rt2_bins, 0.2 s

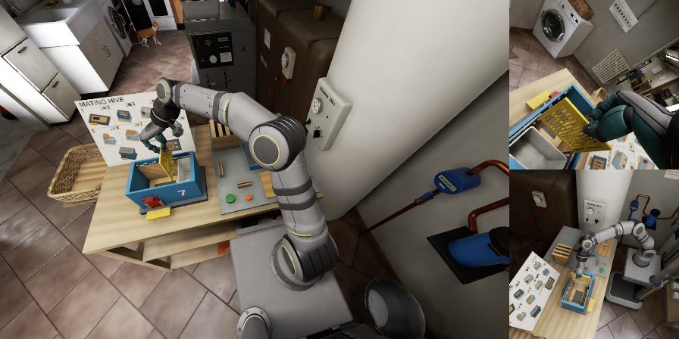R 466 353 256, 5 2 -100, 0 100 2, 0, tips 13 32 104, 19 44 105, 4 44 105. Base. Camera 10 142 694, 56 -14 -82, -24 -97 0

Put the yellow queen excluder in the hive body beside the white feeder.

0 128 128 120 128 126 127 253 128 128 128 128 128 128 128 128 128 128 128 128
